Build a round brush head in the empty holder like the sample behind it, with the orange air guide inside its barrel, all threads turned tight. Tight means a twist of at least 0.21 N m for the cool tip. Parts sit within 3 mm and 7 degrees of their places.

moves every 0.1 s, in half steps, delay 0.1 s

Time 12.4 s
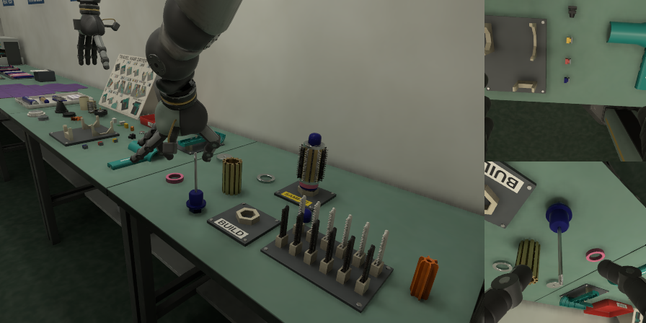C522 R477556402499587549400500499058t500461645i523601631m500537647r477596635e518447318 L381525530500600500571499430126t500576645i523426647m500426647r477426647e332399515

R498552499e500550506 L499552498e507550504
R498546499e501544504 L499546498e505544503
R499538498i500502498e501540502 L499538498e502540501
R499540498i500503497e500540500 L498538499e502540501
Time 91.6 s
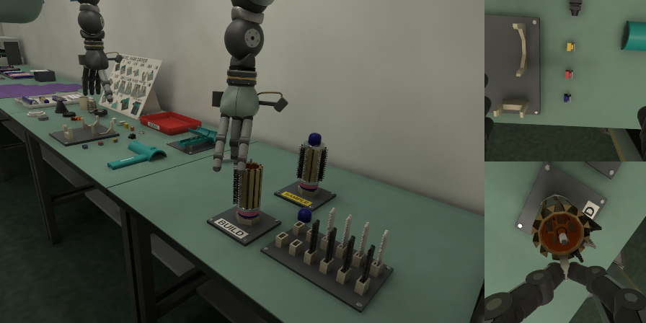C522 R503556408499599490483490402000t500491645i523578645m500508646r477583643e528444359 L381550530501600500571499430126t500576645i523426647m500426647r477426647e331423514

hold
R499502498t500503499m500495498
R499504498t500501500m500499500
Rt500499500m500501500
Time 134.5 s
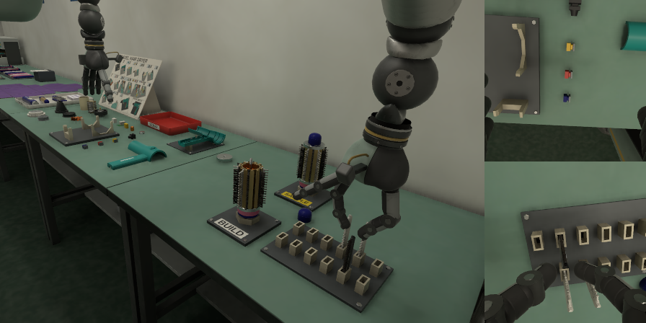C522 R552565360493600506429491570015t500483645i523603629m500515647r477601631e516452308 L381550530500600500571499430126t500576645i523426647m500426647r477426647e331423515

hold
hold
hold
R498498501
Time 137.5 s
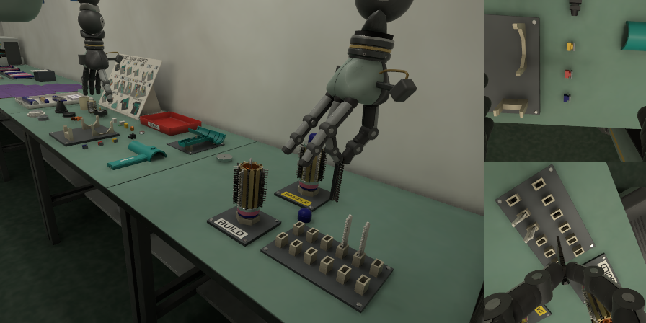C522 R543537374492600495415490449000t500490645i523585642m500507647r477589640e519444314 L381550529500600500571499430126t500576645i523426647m500426647r477426647e331423514

R446488573500414500500i500495503e527472565
R443496578501414502500e527466580
R442498581501414502500
R441500579500414500500
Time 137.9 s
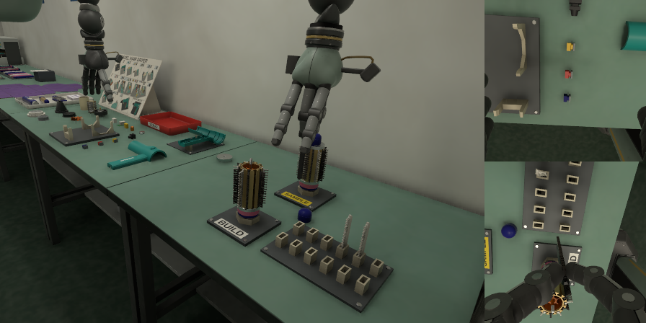C522 R531536390496599490464490407000t500490645i523581644m500507647r477589640e525438330 L381550530500600500571499430126t500576645i523426647m500426647r477426647e331423514

R443498578502416499500
R444498576502420501500
R455498561502434501500
R466500543500450500500
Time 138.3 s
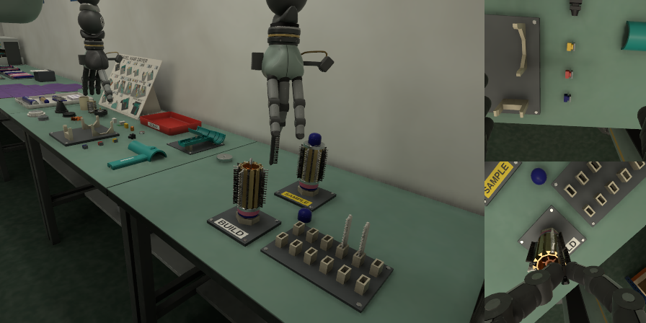C522 R520535407502600490522490403000t500490645i523580645m500507647r477589640e527435347 L381550530500600500571499430126t500576645i523426647m500426647r477426647e331423514

R481500522500472500500e501490533
hold
R499498498502500501500
hold
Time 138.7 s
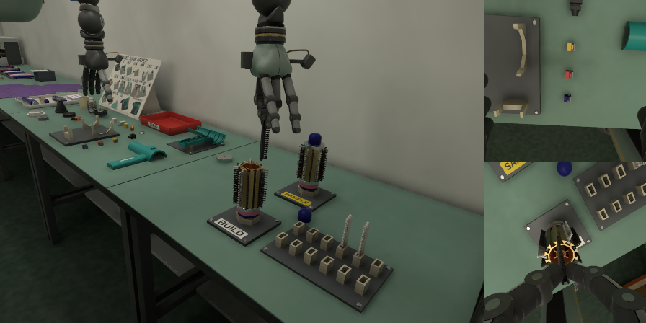C522 R518536410503600491534490406000t500490645i523580645m500507647r477589640e527434351 L381550530501600499571499430126t500576645i523426647m500426647r477426647e331423514

hold
R499504498500502500500
R499512496498504499500
R500516494
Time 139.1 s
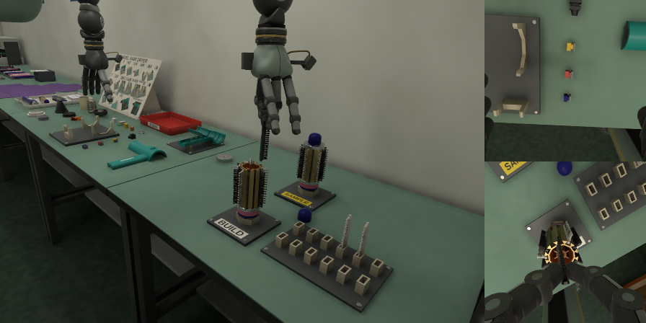C522 R518537410503599490532490406000t500490645i523580645m500507647r477589640e527435351 L381550530501600500571499430126t500576645i523426647m500426647r477426647e331423514

R501518496
R499528496
R499538498
R499548498
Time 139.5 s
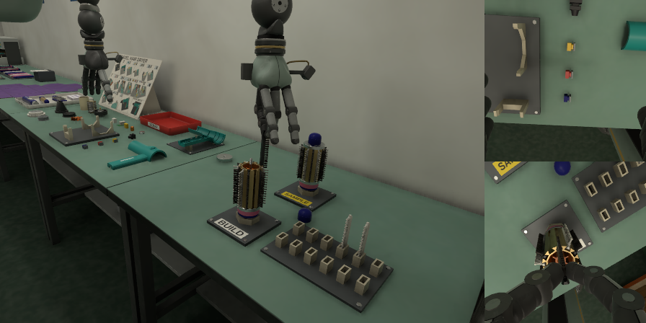C522 R518544409503599490532489406000t500490645i523580645m500507647r477589640e528438353 L381550530501600500571499430126t500576645i523426647m500426647r477426647e331423514

R499554498
R498552499
R498544499
R497526497
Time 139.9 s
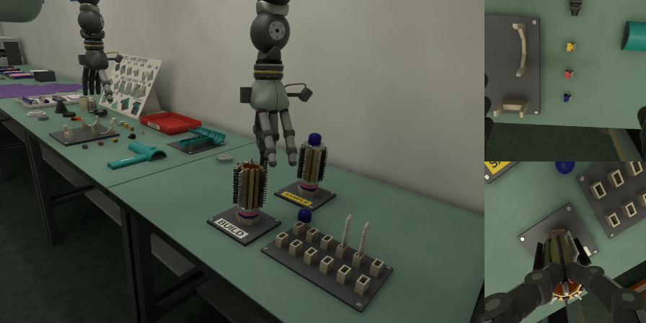C522 R518555409503599490532489406000t500490645i523580645m500507647r477589640e528444356 L381550530501600500571499430126t500576645i523426647m500426647r477426647e331423514

hold
R499500498
hold
Rt500506498i500501499m500491496
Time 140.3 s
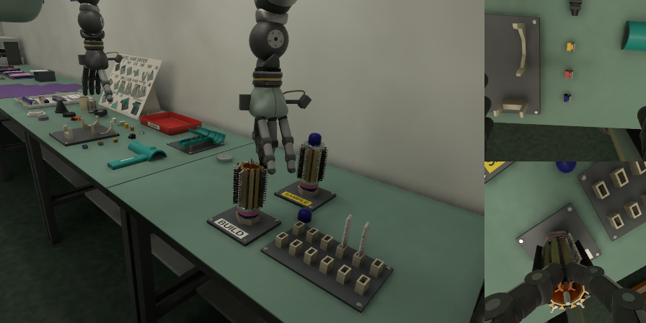C522 R518556409504599490532489406000t500490645i523580645m500507647r477589640e528445356 L381550530501600500571499430126t500576645i523426647m500426647r477426647e331423514

R499500498t500503499i500500499m500496498
R499502498t500499500i500500501m500501500
R499504498
Rt500499500i500500501
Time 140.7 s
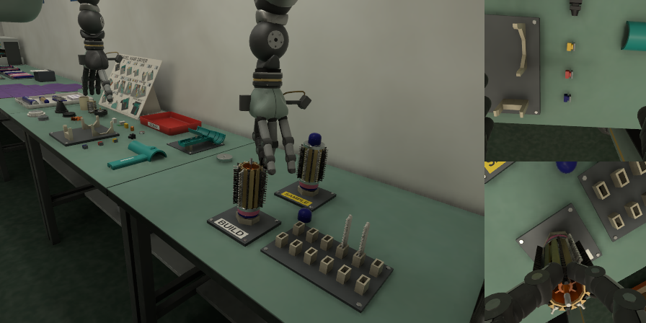C522 R518556409504599490532489406002t500489645i523582644m500508647r477589640e528445356 L381550530501600500571499430126t500576645i523426647m500426647r477426647e331423514

Rt500499500i500500499m500500499
Rt500498500i500502499m500502500
Rt500493500i500505497m500507500r500503498
Ri500513492m500507500r500507495
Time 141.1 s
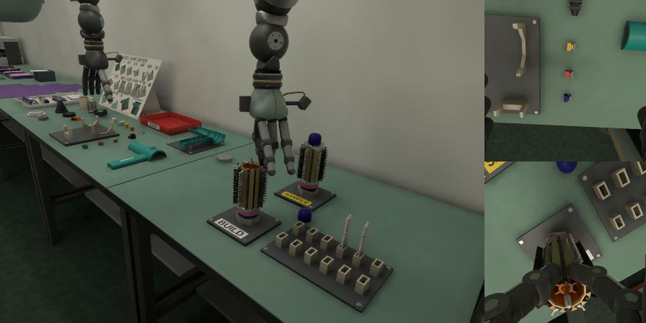C522 R518556409504599490532489406008t500486645i523582644m500512647r477590640e528445356 L381550530501600500571499430126t500576645i523426647m500426647r477426647e331423514

Rt500495500i500512492
R501498496t500499500i500516488m500502500r500505496
Rr500505496
R499498496i500509493
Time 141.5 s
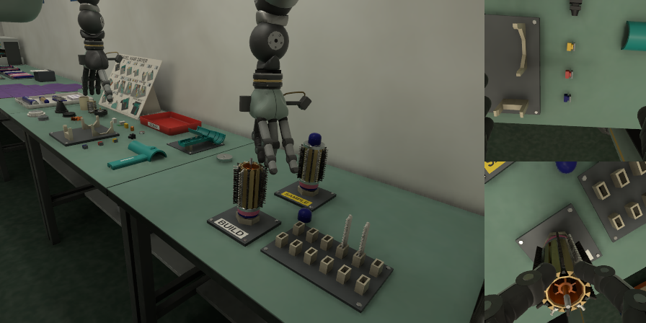C522 R518556409504599490532489406015t500483645i523592638m500515647r477594636e528445356 L381550530501600500571499430126t500576645i523426647m500426647r477426647e331423514

Rr500505496
hold
R499492498i500505496r500504497
R499474498500498500500r500504496e499482502
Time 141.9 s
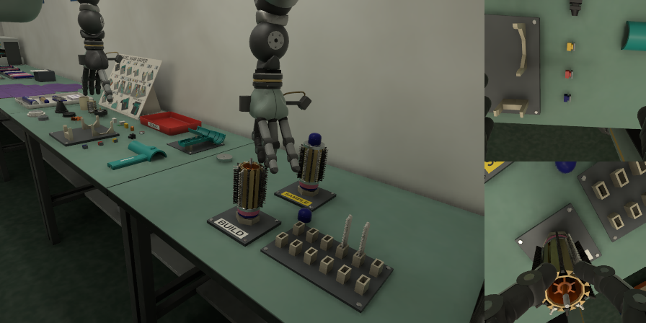C522 R518555409503599490532489406014t500483645i523597634m500515647r477599632e528445356 L381550530501600499571499430126t500576645i523426647m500426647r477426647e331423514

R508464492500494500500
R535480469500484500500i500504496r500504496
R561504445500476500500i500504497r500504496
R580524430502472499500r500504496
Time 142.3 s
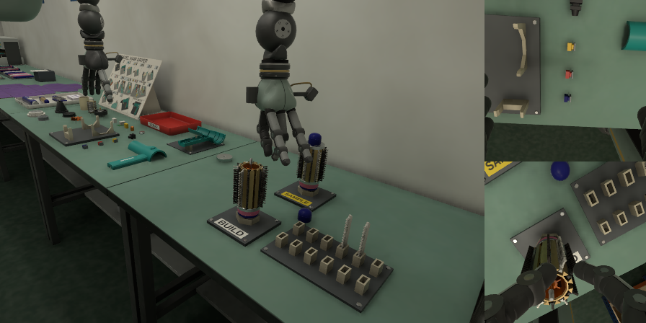C522 R527552402505599490544489411014t500483645i523600631m500515647r477599633e528442348 L381550530501600499571499430126t500576645i523426647m500426647r477426647e331423515

R589534423502470501500i500504496e493530425
R592538420502470501500i500502498e491540424
R589536423502472499500e489534439
R578532430499474498500r500504496
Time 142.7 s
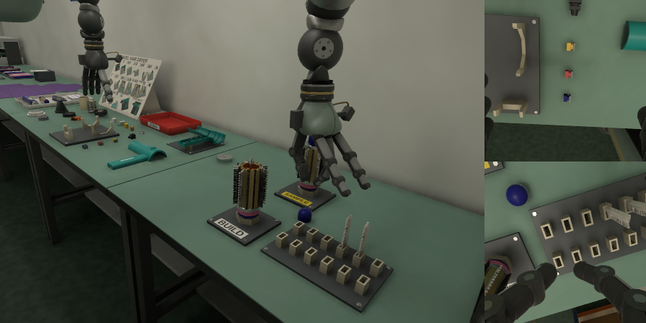C522 R544560388505600493560491421014t500483645i523603629m500515647r477598633e526448332 L381550529501600500571499430126t500576645i523426647m500426647r477426647e331423514

R567528442499476498500
R550518457502482499500
R530510473502488499500
R515504486r500504496
